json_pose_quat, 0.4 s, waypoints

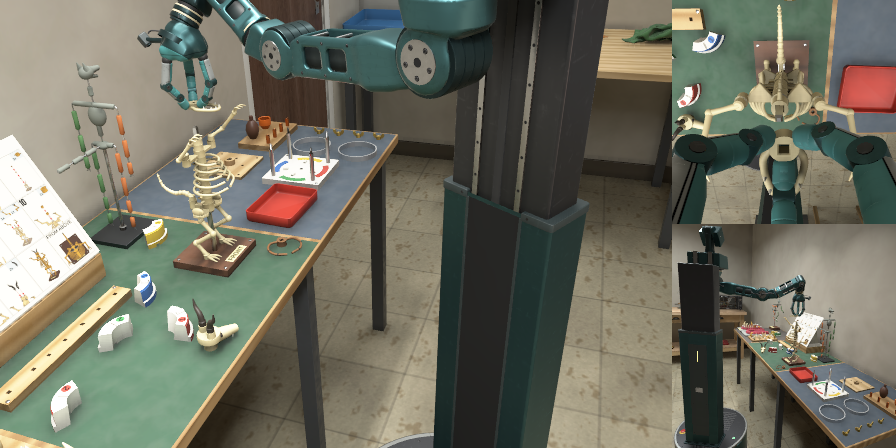R 180 -584 1157, 0 0 -100, -100 1 0, 18, tips 0 -17 152, 14 8 152, -16 9 152. Base. Camera 759 602 1592, -54 -68 -50, -77 64 -4
{"arm": {"position": [0.180, -0.584, 1.157], "rotation": [0.001, 0.704, -0.711, 0.001], "gripper": 0.018, "thumb": [0.000, -0.017, 0.152], "index": [0.014, 0.008, 0.152], "middle": [-0.016, 0.009, 0.152]}, "base": [0.000, 0.000, 0.000]}

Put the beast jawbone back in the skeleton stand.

{"arm": {"position": [0.182, -0.584, 1.156], "rotation": [0.001, 0.704, -0.710, 0.000], "gripper": 0.003, "thumb": [0.000, -0.005, 0.146], "index": [-0.002, -0.001, 0.143], "middle": [0.000, -0.001, 0.143]}, "base": [0.001, 0.000, 0.004]}
